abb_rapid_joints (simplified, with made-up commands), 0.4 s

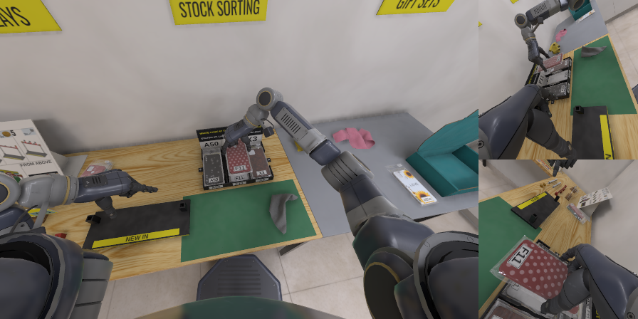R joints 13 65 -59 62 85 -84 -60, 526 13 156, 0 0 -100, -17 99 0, 60, tips 15 -4 125, 15 95 126, 6 45 63, -10 42 56, -22 42 51. L joints 96 37 -49 126 89 -115 -37, 286 293 224, 4 -5 -100, -62 78 -7, 71, tips 15 13 123, 15 -104 124, 6 -44 74, -10 -41 66, -21 -39 59. Torso joints 603. Base. Head 0 53. Camera 108 2 656, 60 0 -80, 0 -100 0
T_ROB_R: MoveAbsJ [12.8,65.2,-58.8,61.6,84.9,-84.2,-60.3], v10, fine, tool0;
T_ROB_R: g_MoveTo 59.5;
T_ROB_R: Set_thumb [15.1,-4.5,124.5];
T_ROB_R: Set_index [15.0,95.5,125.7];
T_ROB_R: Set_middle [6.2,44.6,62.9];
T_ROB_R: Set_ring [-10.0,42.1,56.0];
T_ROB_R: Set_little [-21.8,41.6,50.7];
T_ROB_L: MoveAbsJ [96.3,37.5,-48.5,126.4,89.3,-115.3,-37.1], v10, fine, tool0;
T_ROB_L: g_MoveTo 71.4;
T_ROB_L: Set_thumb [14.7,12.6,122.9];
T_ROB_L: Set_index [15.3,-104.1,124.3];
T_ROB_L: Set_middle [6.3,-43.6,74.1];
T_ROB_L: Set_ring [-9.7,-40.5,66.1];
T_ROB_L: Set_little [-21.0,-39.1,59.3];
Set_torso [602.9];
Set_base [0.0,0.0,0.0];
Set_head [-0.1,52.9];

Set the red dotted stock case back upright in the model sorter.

T_ROB_R: MoveAbsJ [12.9,65.1,-58.7,61.6,84.9,-84.0,-60.5], v10, fine, tool0;
T_ROB_R: g_MoveTo 44.2;
T_ROB_R: Set_thumb [15.1,4.7,126.3];
T_ROB_R: Set_index [15.3,87.6,127.3];
T_ROB_R: Set_middle [6.2,44.6,62.8];
T_ROB_R: Set_ring [-10.1,42.3,55.9];
T_ROB_R: Set_little [-21.0,40.8,51.5];
T_ROB_L: MoveAbsJ [99.1,39.5,-51.5,126.5,87.8,-115.4,-37.1], v40, fine, tool0;
T_ROB_L: g_MoveTo 71.0;
T_ROB_L: Set_thumb [14.7,12.6,123.1];
T_ROB_L: Set_index [15.2,-106.0,124.0];
T_ROB_L: Set_middle [6.3,-43.6,74.2];
T_ROB_L: Set_ring [-9.8,-40.6,66.2];
T_ROB_L: Set_little [-21.7,-38.8,59.4];
Set_base [0.0,0.1,0.0];
Set_head [0.1,52.9];
